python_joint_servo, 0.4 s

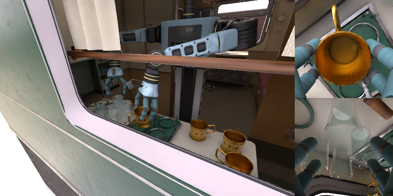R joints 87 71 -99 118 -103 57 105, 478 -235 860, 31 22 -92, -58 82 0, 70, tips 19 -43 131, 19 43 131, -19 43 131, -19 -43 131. L joints 90 16 -102 75 -94 63 -65, 575 9 854, 23 -16 -96, -58 -81 0, 54, tips 19 35 130, 19 -36 131, -19 -35 131, -19 34 131. Torso joints 647. Base. Camera 961 294 1154, -74 -50 -44, -54 84 -5
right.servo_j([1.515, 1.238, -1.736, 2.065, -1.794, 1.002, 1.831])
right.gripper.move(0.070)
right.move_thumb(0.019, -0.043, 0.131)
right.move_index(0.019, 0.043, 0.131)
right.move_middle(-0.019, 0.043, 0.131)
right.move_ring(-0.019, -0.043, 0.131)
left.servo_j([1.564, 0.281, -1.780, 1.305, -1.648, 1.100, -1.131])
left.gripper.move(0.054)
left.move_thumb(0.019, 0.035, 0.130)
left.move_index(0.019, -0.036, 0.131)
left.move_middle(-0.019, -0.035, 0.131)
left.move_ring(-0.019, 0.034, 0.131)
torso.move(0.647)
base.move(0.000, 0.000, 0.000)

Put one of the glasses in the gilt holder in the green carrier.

right.servo_j([1.515, 1.239, -1.736, 2.066, -1.794, 1.001, 1.832])
right.gripper.move(0.071)
right.move_thumb(0.019, -0.044, 0.131)
right.move_index(0.019, 0.044, 0.131)
right.move_middle(-0.019, 0.044, 0.131)
right.move_ring(-0.019, -0.044, 0.131)
left.servo_j([1.472, 0.166, -1.764, 1.189, -1.610, 1.041, -1.479])
left.gripper.move(0.039)
left.move_thumb(0.019, 0.019, 0.128)
left.move_index(0.019, -0.010, 0.125)
left.move_middle(-0.019, -0.009, 0.125)
left.move_ring(-0.019, 0.009, 0.124)
